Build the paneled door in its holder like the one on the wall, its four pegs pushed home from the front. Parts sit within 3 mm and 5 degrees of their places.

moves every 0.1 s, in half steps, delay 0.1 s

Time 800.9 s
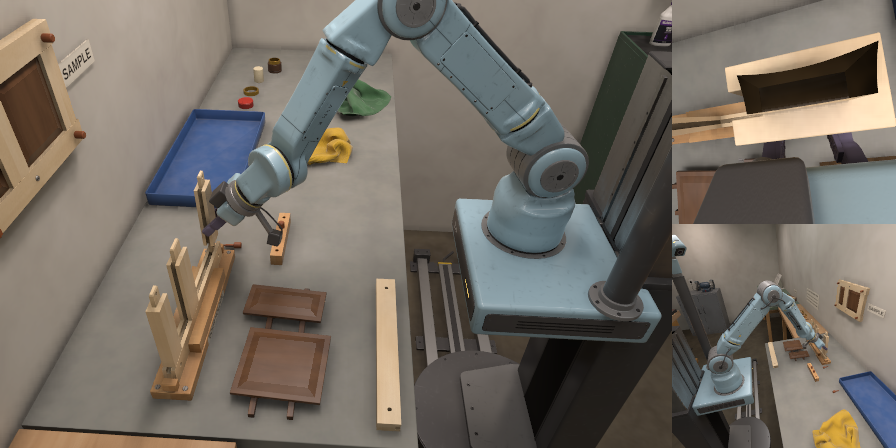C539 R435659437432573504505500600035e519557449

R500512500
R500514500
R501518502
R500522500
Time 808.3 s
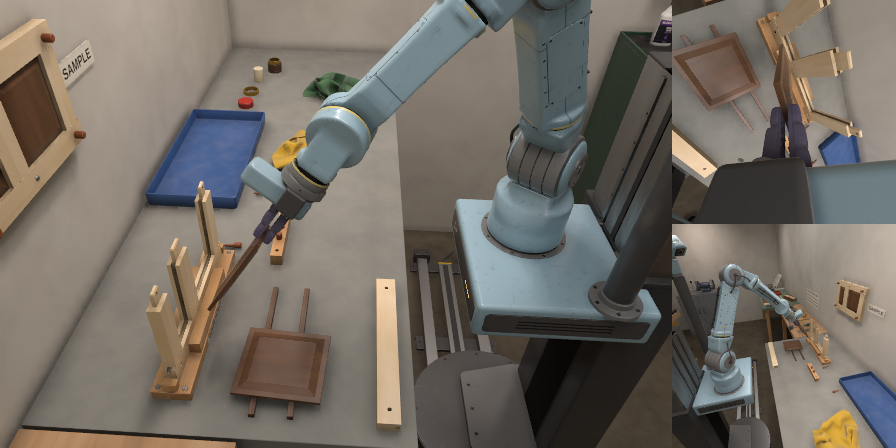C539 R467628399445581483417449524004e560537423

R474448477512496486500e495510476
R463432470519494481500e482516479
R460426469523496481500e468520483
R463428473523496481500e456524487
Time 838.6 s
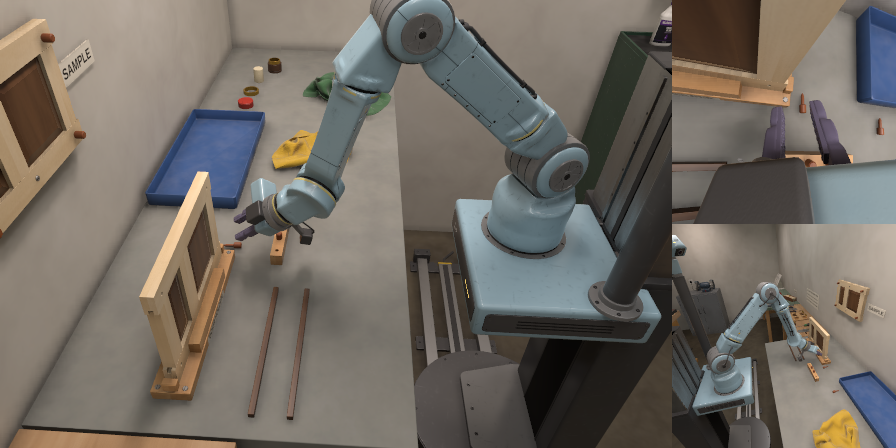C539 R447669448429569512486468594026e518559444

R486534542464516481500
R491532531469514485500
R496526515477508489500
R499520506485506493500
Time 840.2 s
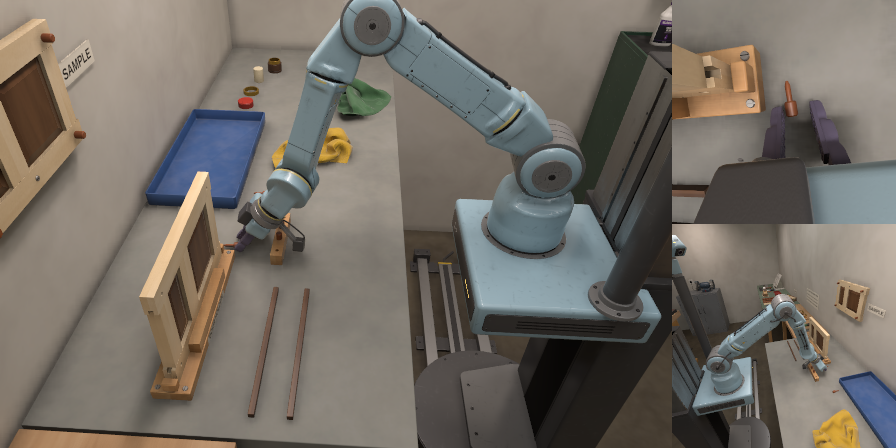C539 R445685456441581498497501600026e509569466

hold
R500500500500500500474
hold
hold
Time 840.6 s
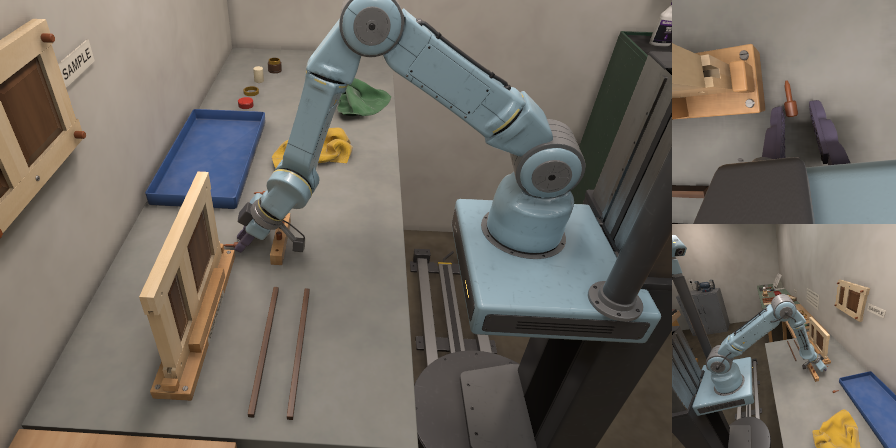C539 R445685456441581498497501600018e509569466

hold
hold
hold
hold
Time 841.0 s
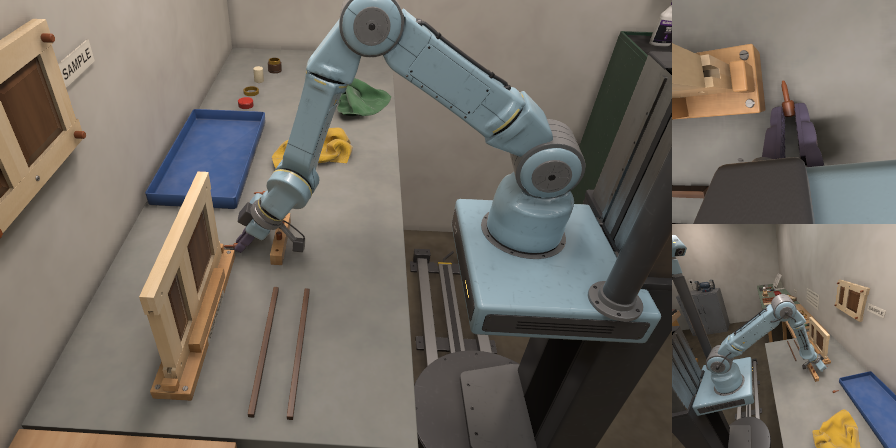C539 R445685456441581498497501600011e509569466

hold
R500482500
R503464498500502500500
R521460485500504500500
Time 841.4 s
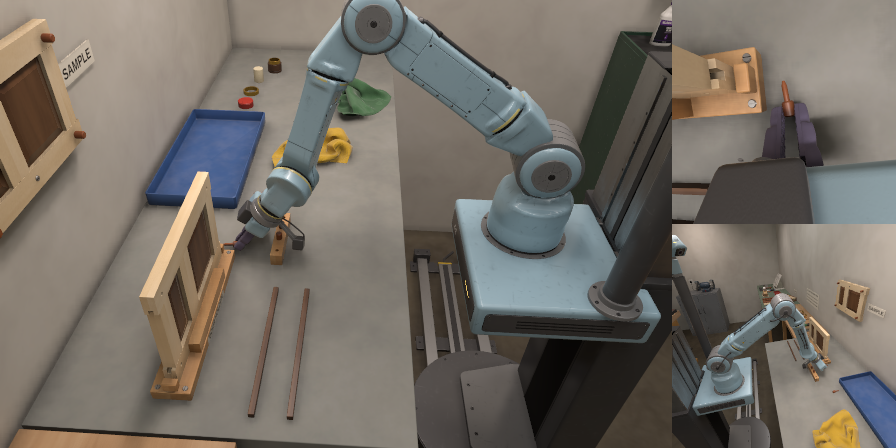C539 R445682456441581498498501600011e511566466

R540470466502506499500
R544482448502506499500
R535492435500506500500
R504498440501506502500
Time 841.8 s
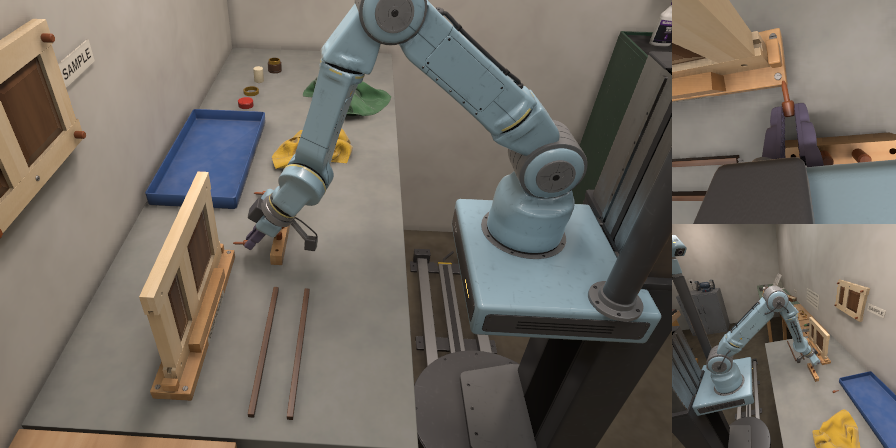C539 R454677446441581501502500600011e515560454

R475498452500504500500
R466500473500504500500
R470504492
R483504500
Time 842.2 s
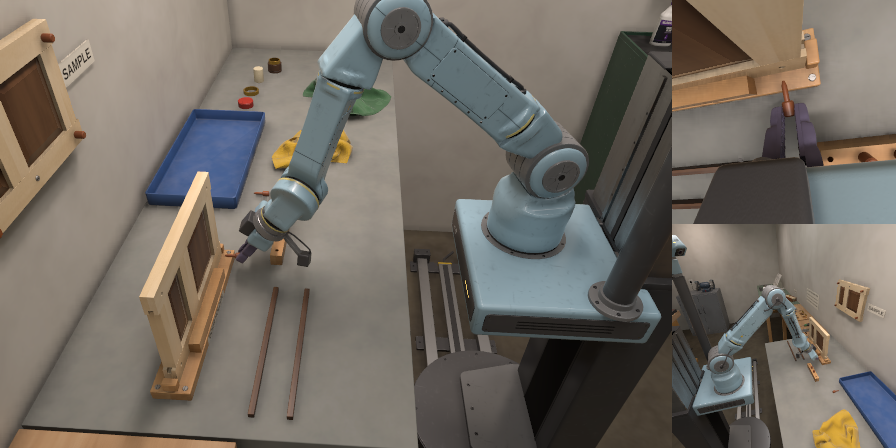C539 R448677439441581503505500600011e514562445

hold
R500498500
hold
hold
R497500500
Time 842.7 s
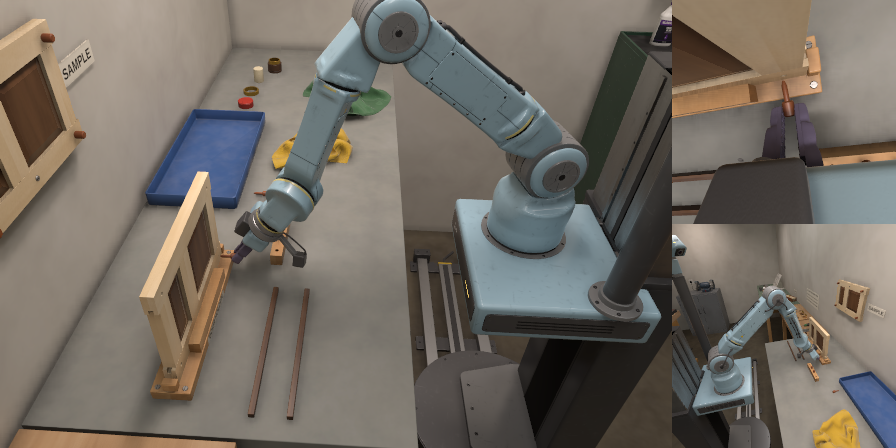C539 R447677439441580503505500600011e514563445

R494498499
R492498499499500498500
R488498501
R484500502
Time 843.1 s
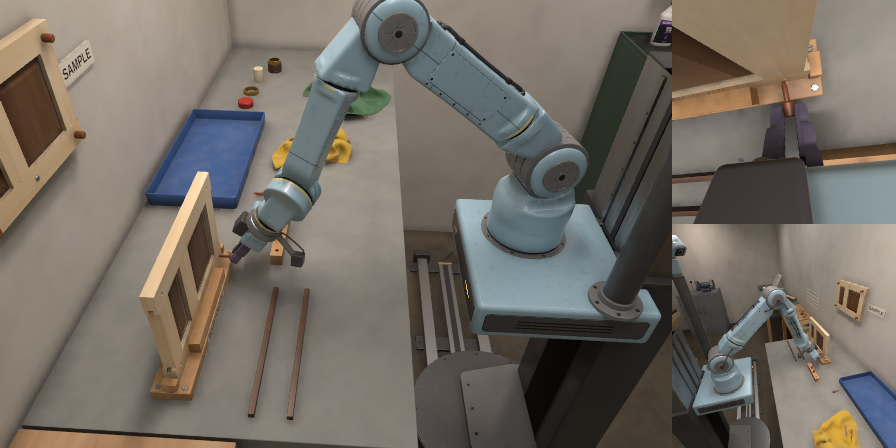C539 R446677439441581502505500600011e514563445

R477500502
R468500503
R459500505
R455500506
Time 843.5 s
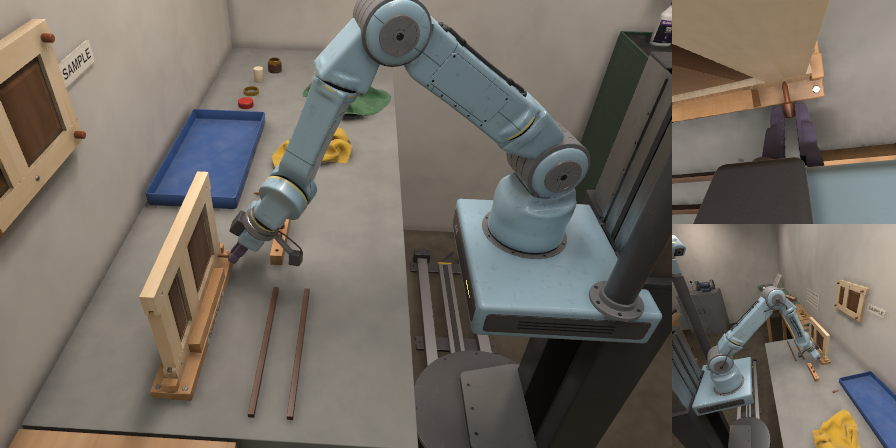C539 R445677439443582502505501600012e514564443

R454498504
R463500507
hold
hold
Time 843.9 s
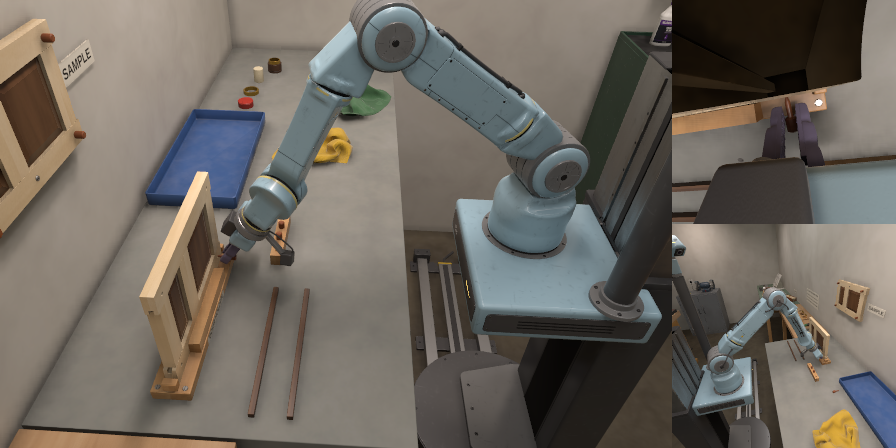C539 R442677439444583502505501600011e513565443

R488498504502500506500
R504498502501502504500
R522500496501504502500
R540504491500504497500e509488496
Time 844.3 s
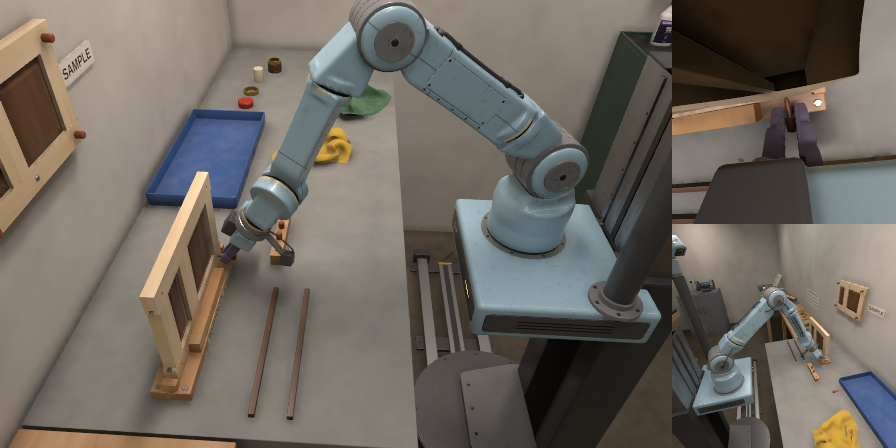C539 R443677439443582503506501600011e514564442

R549510482500504493500e510490490
R549516479500504493500e509494481
R537524476498504494500e501504477
R520528483499502496500
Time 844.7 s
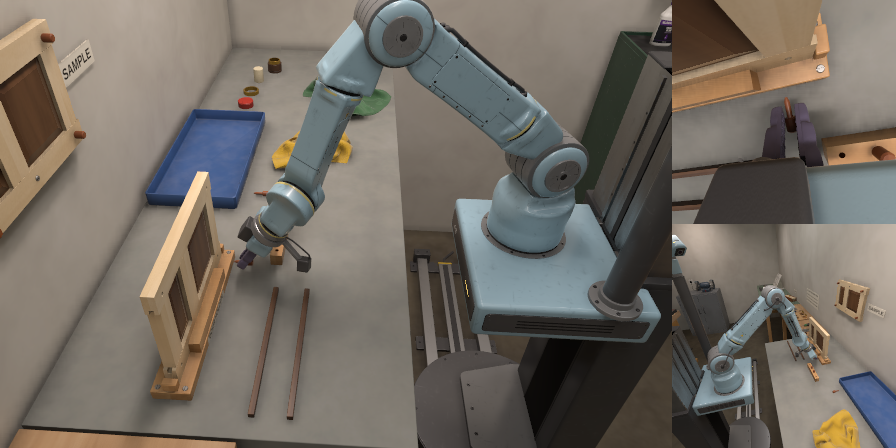C539 R452679436446584505509500600011e515562440

R509528491
R502522496
R500512500
R500504500500500500513
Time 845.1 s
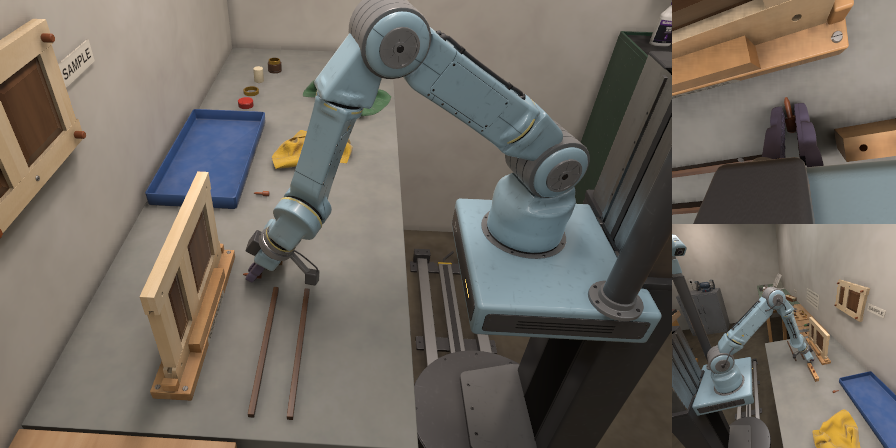C539 R454685433447585505510500600011e513566438

hold
hold
hold
hold
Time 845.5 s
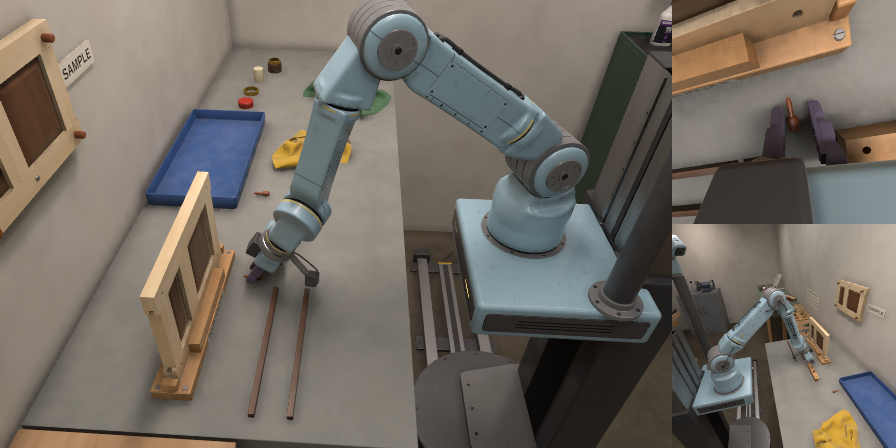C539 R454685433447585505510500600024e513566438

R502500499
R505498496
R517496493500496507500
R526496491501490514500
R518498497501492512500
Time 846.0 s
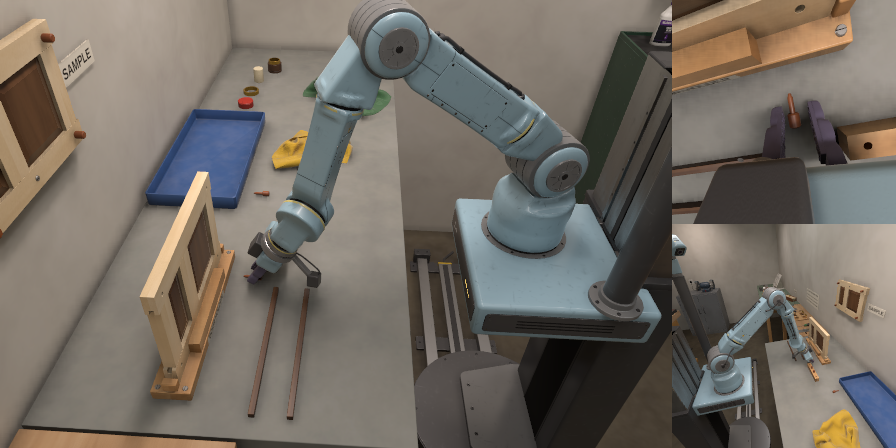C539 R457685432444583504508500600024e513565440

R506498498
hold
hold
R501504504500502500500
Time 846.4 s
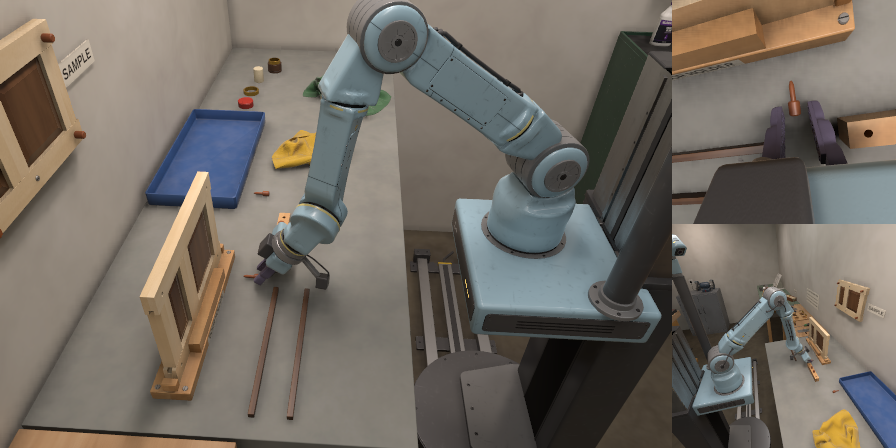C539 R458684432441581503505500600024e513565441

R502506506500506500476
R501506504
hold
hold
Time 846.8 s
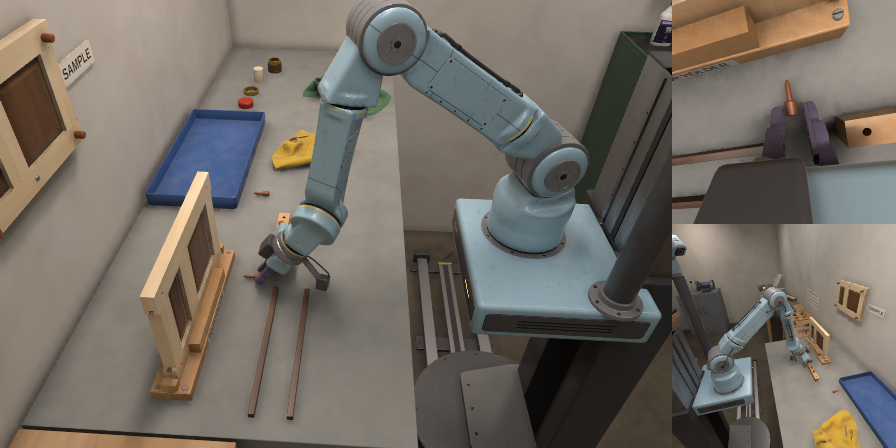C539 R459685433441581504508500600015e513566440

hold
hold
hold
hold
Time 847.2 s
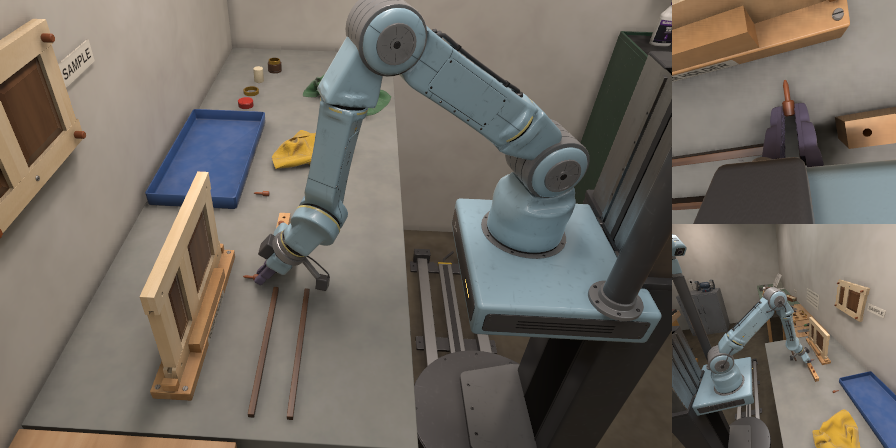C539 R459685433441581504508500600011e512566440

R500484500
R497470502
R483462515500498500500
R469468525500496500500
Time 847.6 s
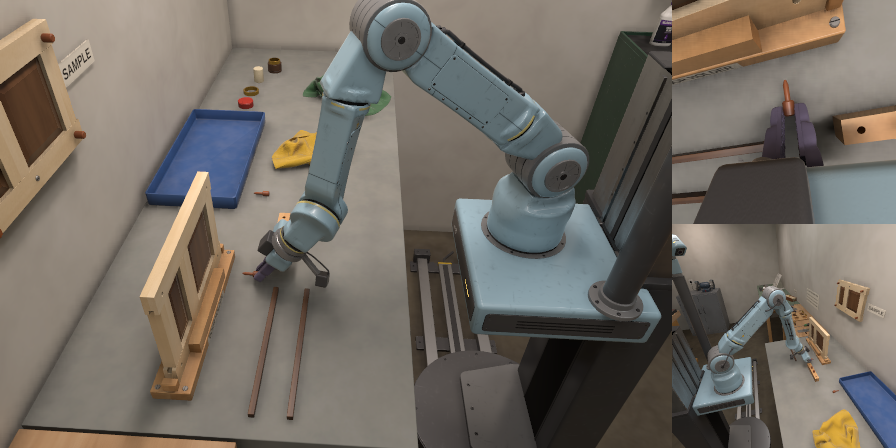C539 R458681433441581504507500600011e515562441

R460476529
R460486524500498500500
R466496515
R475502506501498502500
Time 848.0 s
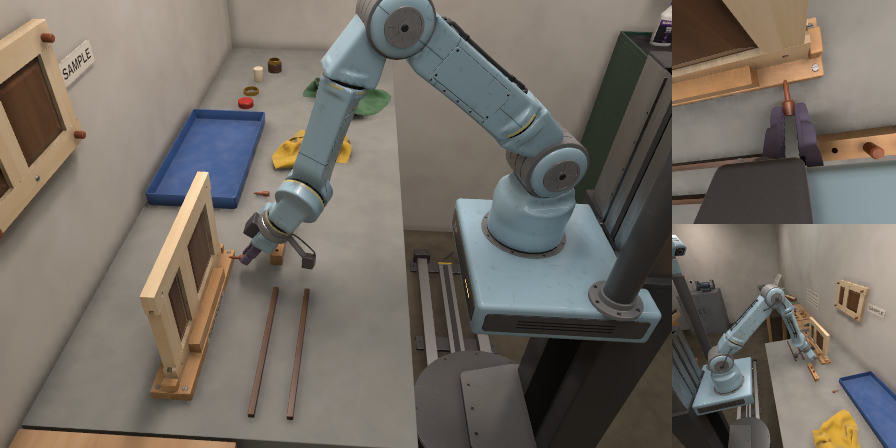C539 R450677439441581503505500600011e515562445

hold
R496502501
R500500500
hold
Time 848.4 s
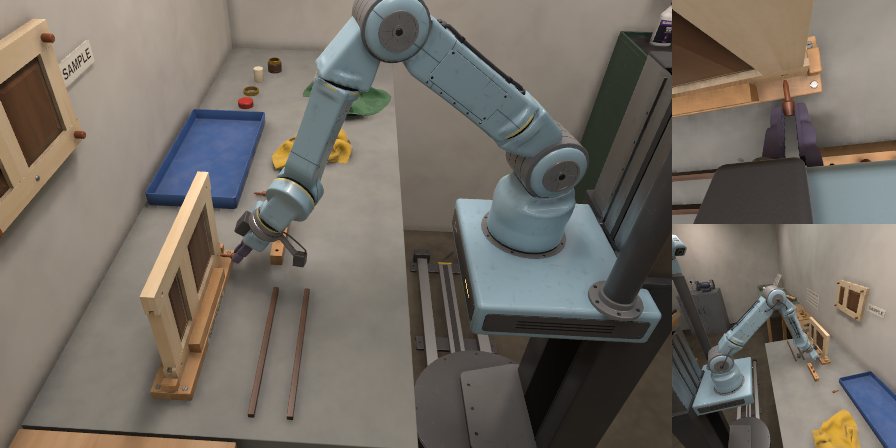C539 R447677439441580503505500600011e514562445

hold
R498500501499500498500
R496500501
R491500501
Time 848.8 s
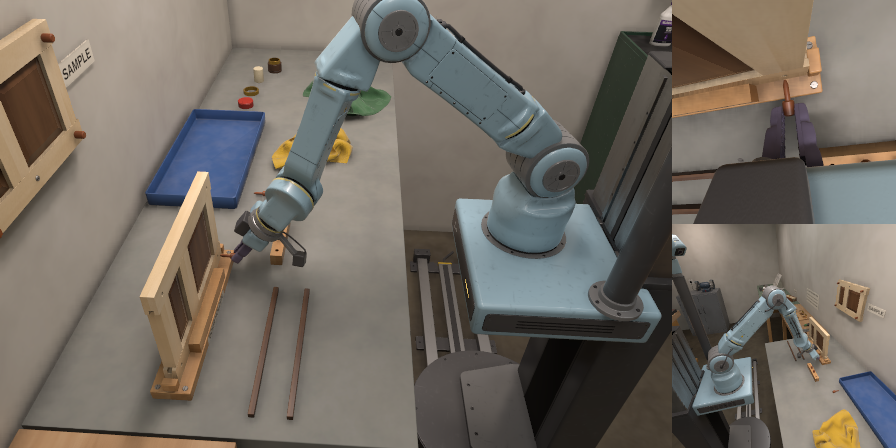C539 R447677439441581502505500600011e514562445

R487500499
R483500500
R480498500
R471498501
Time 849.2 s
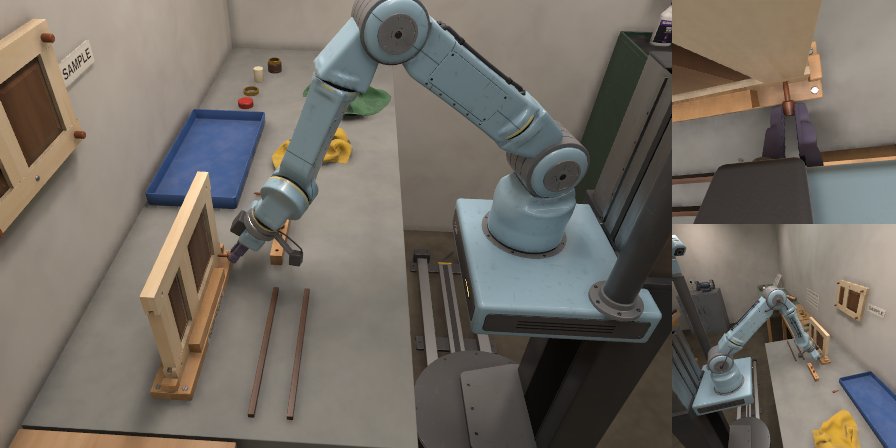C539 R445677439442581503505500600011e514563445

R467498502
R467498502
R471498501
R477498499
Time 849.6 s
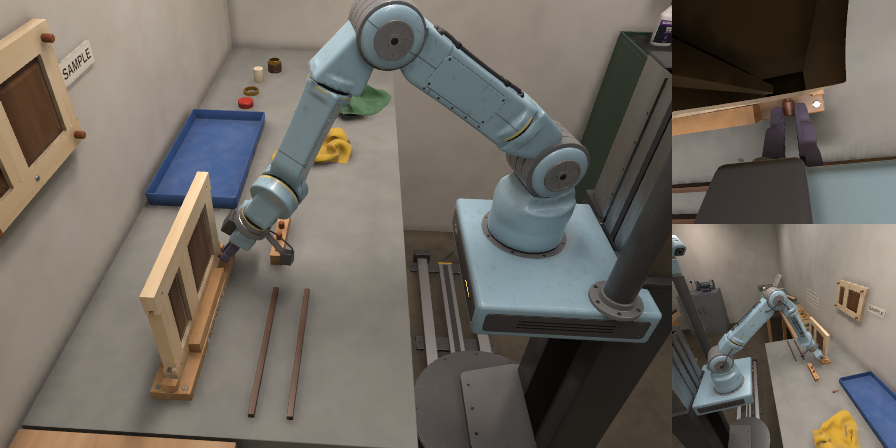C539 R441677440443582503505500600011e513565443

R483498500
hold
hold
R492498499
R502500499
